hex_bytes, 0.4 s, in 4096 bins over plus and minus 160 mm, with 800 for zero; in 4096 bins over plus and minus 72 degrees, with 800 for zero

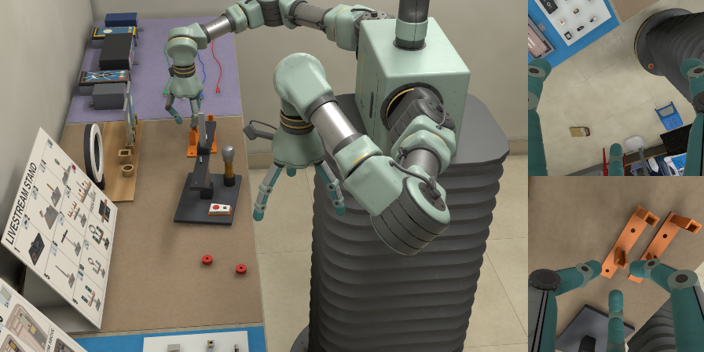R -228 1062 1755, 0 100 0, 100 0 1, 36, tips 0 -26 147, 22 13 147, -22 13 147. L 50 770 1003, 0 100 0, -8 0 100, 142, tips 0 82 147, 71 -41 147, -71 -41 147. Base. Camera 1959, -1 59 81, 100 1 0

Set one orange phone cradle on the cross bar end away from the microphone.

8088038EE80A809800BF08008008008008008008008008007FC802800800800800000800800800800800800800800800800800800
